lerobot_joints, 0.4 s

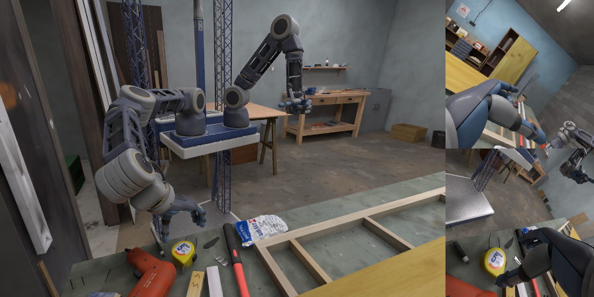R joints 56 83 63 51 147 -90 64, 700 -397 97, 0 0 -100, -21 98 0, 74, tips 13 -4 104, 18 83 105, 3 83 105, -10 83 102. L joints 31 31 14 140 -64 -85 92, 622 62 343, 14 -99 4, -98 -15 -11, 61, tips 13 11 103, 13 -89 104, 5 -37 63, -8 -34 56. Torso joints 589. Camera 1097 -535 452, -79 51 -34, 55 84 0
{"right_j1.pos": 55.5, "right_j2.pos": 82.8, "right_j3.pos": 63.2, "right_j4.pos": 50.9, "right_j5.pos": 147.3, "right_j6.pos": -90.0, "right_j7.pos": 63.5, "right_grip.pos": 92, "right_thumb_x.pos": 12.6, "right_thumb_y.pos": -4.1, "right_thumb_z.pos": 104.2, "right_index_x.pos": 17.7, "right_index_y.pos": 82.9, "right_index_z.pos": 105.1, "right_middle_x.pos": 3.4, "right_middle_y.pos": 82.9, "right_middle_z.pos": 105.2, "right_ring_x.pos": -10.5, "right_ring_y.pos": 83.3, "right_ring_z.pos": 102.2, "left_j1.pos": 31.1, "left_j2.pos": 31.4, "left_j3.pos": 14.2, "left_j4.pos": 139.5, "left_j5.pos": -64.4, "left_j6.pos": -84.9, "left_j7.pos": 91.9, "left_grip.pos": 75, "left_thumb_x.pos": 12.7, "left_thumb_y.pos": 10.6, "left_thumb_z.pos": 103.2, "left_index_x.pos": 13.0, "left_index_y.pos": -88.8, "left_index_z.pos": 103.9, "left_middle_x.pos": 5.0, "left_middle_y.pos": -36.6, "left_middle_z.pos": 62.6, "left_ring_x.pos": -8.2, "left_ring_y.pos": -33.9, "left_ring_z.pos": 56.0, "t1.pos": 589.2}

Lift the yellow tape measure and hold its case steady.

{"right_j1.pos": 55.5, "right_j2.pos": 84.3, "right_j3.pos": 64.1, "right_j4.pos": 50.4, "right_j5.pos": 145.7, "right_j6.pos": -89.7, "right_j7.pos": 63.4, "right_grip.pos": 92, "right_thumb_x.pos": 12.8, "right_thumb_y.pos": -4.9, "right_thumb_z.pos": 104.7, "right_index_x.pos": 17.7, "right_index_y.pos": 82.6, "right_index_z.pos": 104.5, "right_middle_x.pos": 3.3, "right_middle_y.pos": 82.7, "right_middle_z.pos": 105.3, "right_ring_x.pos": -10.5, "right_ring_y.pos": 83.1, "right_ring_z.pos": 102.3, "left_j1.pos": 31.1, "left_j2.pos": 31.4, "left_j3.pos": 14.2, "left_j4.pos": 139.5, "left_j5.pos": -64.4, "left_j6.pos": -84.9, "left_j7.pos": 92.0, "left_grip.pos": 75, "left_thumb_x.pos": 12.6, "left_thumb_y.pos": 10.3, "left_thumb_z.pos": 103.3, "left_index_x.pos": 13.8, "left_index_y.pos": -89.0, "left_index_z.pos": 104.3, "left_middle_x.pos": 4.8, "left_middle_y.pos": -37.0, "left_middle_z.pos": 62.7, "left_ring_x.pos": -8.6, "left_ring_y.pos": -33.3, "left_ring_z.pos": 56.2, "t1.pos": 589.0}
